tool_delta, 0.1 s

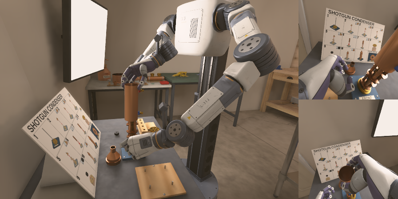R -66 155 644, -22 76 -62, -94 0 34, 51, tips 15 14 124, 21 80 125, 4 80 125, -13 74 122, -27 76 110. L -55 369 553, -30 64 70, 92 0 39, 11, tips 18 -28 107, 18 -66 108, 6 -43 74, -10 -40 66, -21 -39 59. Base. Camera 464, 1 31 95, 100 -3 0

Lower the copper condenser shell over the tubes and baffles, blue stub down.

R487501513500500500485t503535491i499479496m500488498r500497499l500500500 L500500499500500500501t500500500i500500500m500500500r500500500l500500499 B500500500
